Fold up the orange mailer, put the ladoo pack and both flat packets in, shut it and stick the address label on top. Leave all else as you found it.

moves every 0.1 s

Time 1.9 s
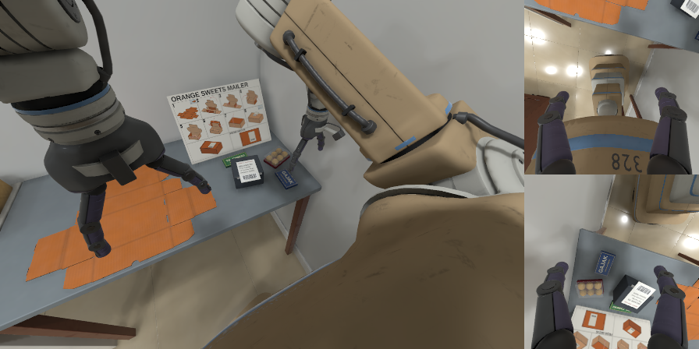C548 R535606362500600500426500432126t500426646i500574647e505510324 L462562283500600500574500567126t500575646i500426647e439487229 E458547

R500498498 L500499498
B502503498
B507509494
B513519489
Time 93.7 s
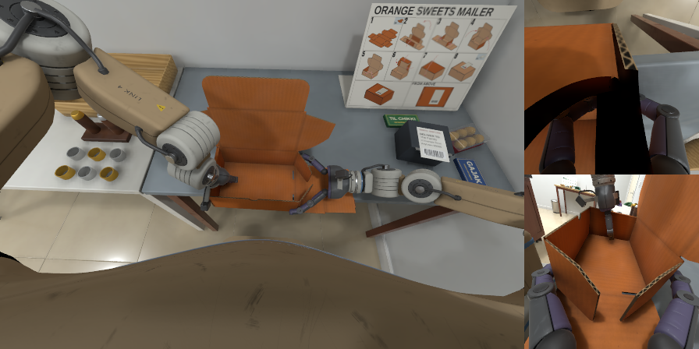C564 R520626303403523510506484599126t500414638i500590637e621576262 L466636309500594533400499505005t500513629i500491629e430538308 E503563

R508498499i500499500 L499504500t500493497i500509495
R516497499497500498500t500498499i500502499
R524496498494500496500t500496497i500505496 L499504500i500510495
R535495498490499494500t500490492i500510493
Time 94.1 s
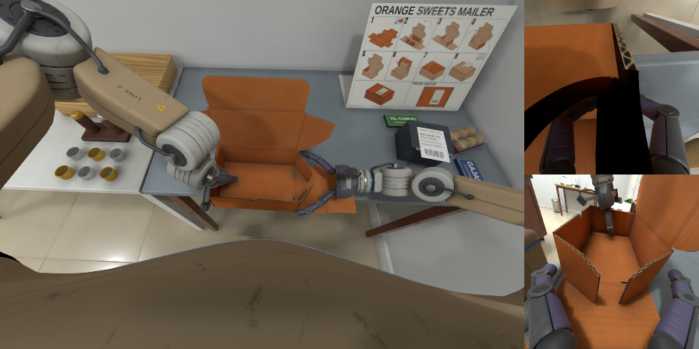C564 R527625303404527509506488599126t500412637i500591636e625572260 L466635309501594534400499505004t500513629i500491629e430537308 E503563

R539495498487499493500t500490492i500508495
R526496499491500495500
hold
R500498499
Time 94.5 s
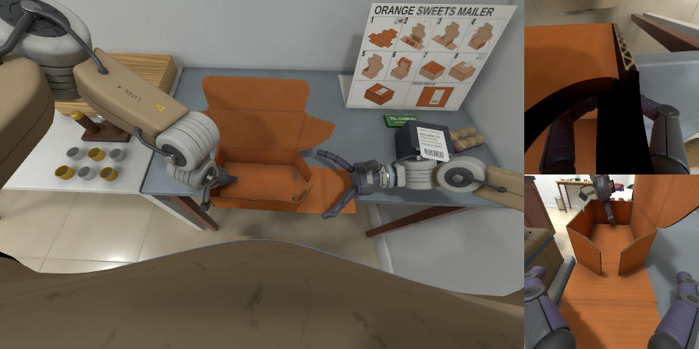C564 R538624302406534505506500600126t500403630i500599631e629566258 L466635309501594534400499505004t500513629i500492629e430537308 E503563

Rt500499499
hold
Rt500503503i500496503
Rt500510509i500488509
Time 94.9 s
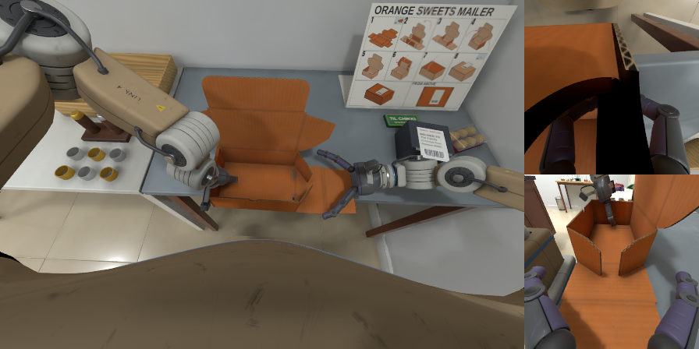C564 R538624302406534505505500600126t500404631i500597632e630565258 L466635309501594534400499505004t500513629i500492629e430537308 E503563

Rt500518514i500480513
Rt500520513i500479513
hold
hold
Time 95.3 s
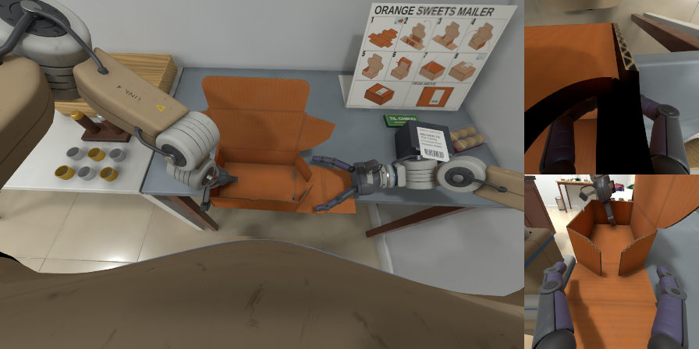C564 R538624302406534505505500600126t500425645i500576646e630565258 L466635309501594534400499505004t500513629i500492629e430537308 E503563

Rt500502501
hold
R498499500t500505500i500493500
R496499500500500499500t500512500i500488500
R493499499t500511500i500489500
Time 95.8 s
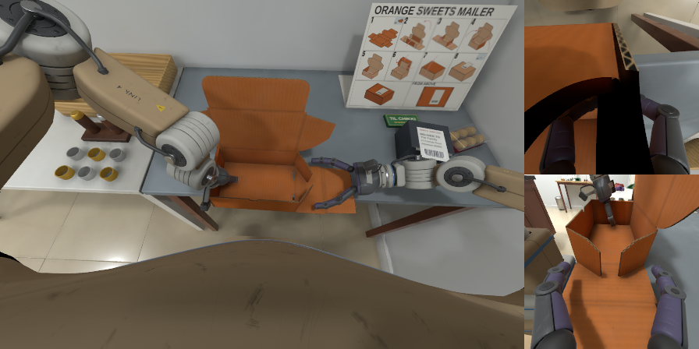C564 R538624303406534505505500600119t500432646i500567647e629566258 L466635309501594534400499505004t500513629i500492629e430537308 E503563

R493499499t500509499i500490499
R493499499t500507500i500490500
R494499500t500506500i500489500
R494499500t500506500i500489500
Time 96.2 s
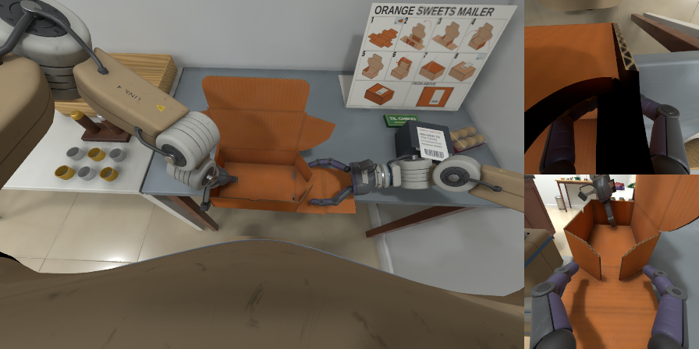C564 R535624302406535505505500600094t500443646i500554647e629567259 L466635309501594534400499505004t500513629i500492629e430537308 E503563

R493499500t500506500i500489499
R493499499t500507500i500490496
R493499499t500508500i500495498
R492499500t500508498i500497497
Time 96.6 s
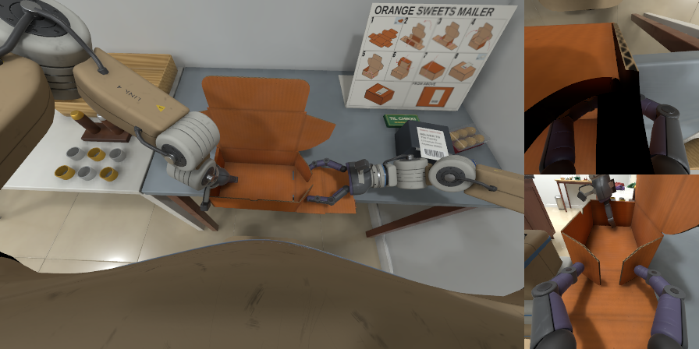C564 R533624303406535505505500600073t500452646i500542644e628567260 L466635309501594534400499505004t500513629i500492629e430537308 E503563

R491499500t500502498i500499499
R490498500t500500501i500491499
R486498500t500504501i500491498
R481499500t500506501i500491498
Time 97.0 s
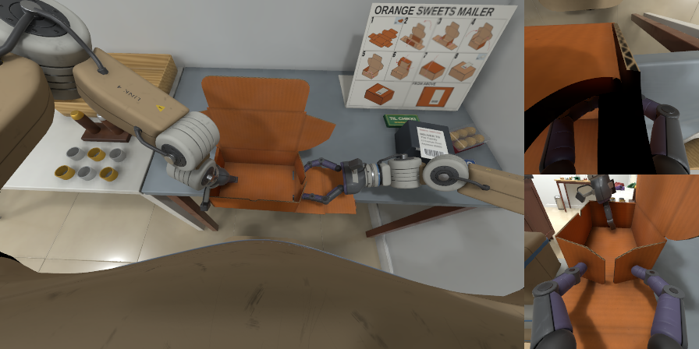C564 R529624303406535505505500600063t500455646i500536643e626569261 L466635309501594534400499505004t500513629i500492629e430537308 E503563

R474499500t500506500i500494498e489507512
R469498501t500505500i500495499
R466497502t500504500i500495500
R469498501t500503500i500496500
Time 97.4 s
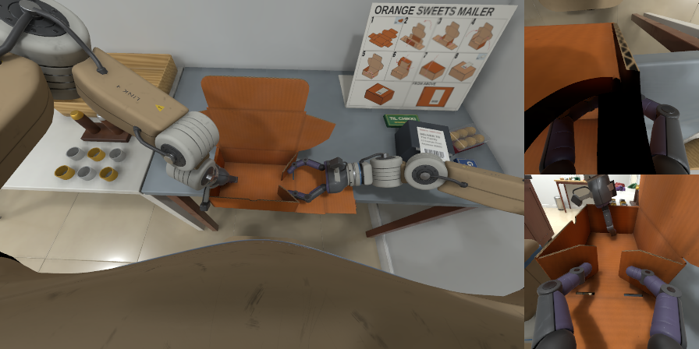C564 R517624303406535505505500600049t500463646i500528641e620573266 L466635309501594534400499505004t500513629i500492629e429537308 E503563

R476498500
R485498500t500499500i500501500
R496499500i500503500
R508500499t500497500
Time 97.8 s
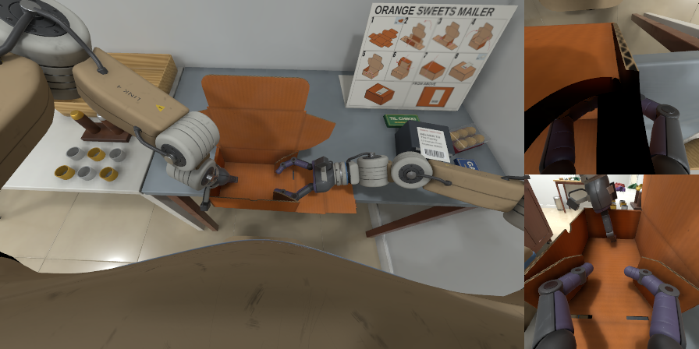C564 R511624304406535505505500600046t500464646i500526641e617575268 L467635309501594534400499505004t500513629i500492629e430537308 E503563

R528501498i500503501
R546501497t500497500i500503501
R554499496i500503501
R555497493501499500500
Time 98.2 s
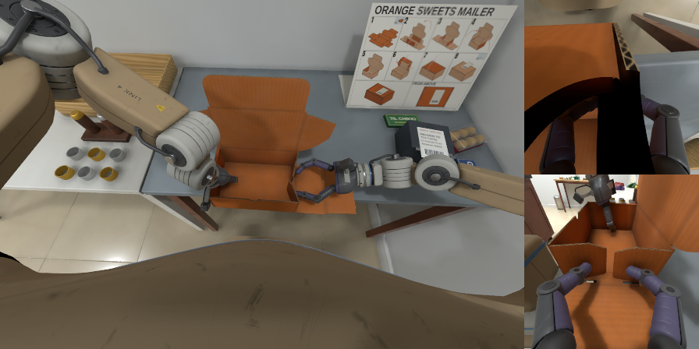C564 R528624303406535505506500600052t500461646i500529641e626569262 L466635309501594534400499505004t500513629i500492629e430537308 E503563

R553495483511498499500t500497496i500512501e525474474
R550494471522496498500i500511501
R541494460532493498500
R529497455537491498500
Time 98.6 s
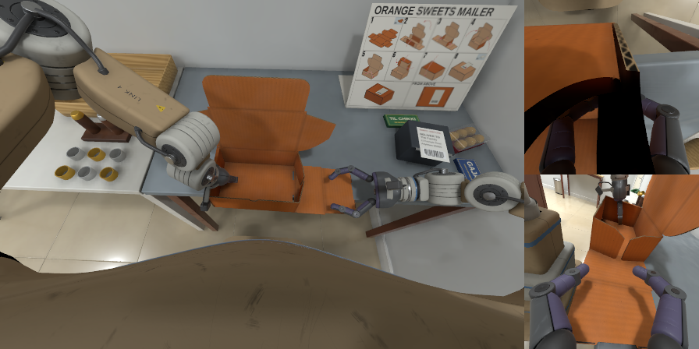C564 R547623295407535510502478597063t500459642i500539643e636558247 L466635309501594534400499505004t500513629i500492629e430538308 E503563

R520501455539490495500
R514506458540489492500
R510516464539489490500
R509526469539490489500
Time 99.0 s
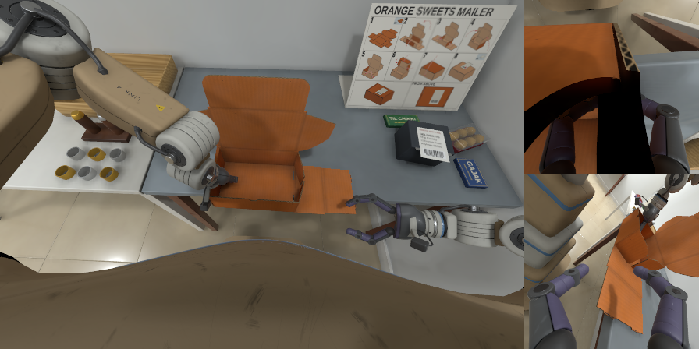C564 R557626275408536517482425563066t500458642i500541643e640551237 L466635309501594534400499505004t500513629i500492629e429538308 E503563

R511534480536490490500
R514541492530490491500
R517552504525491493500
R519557511520492495500
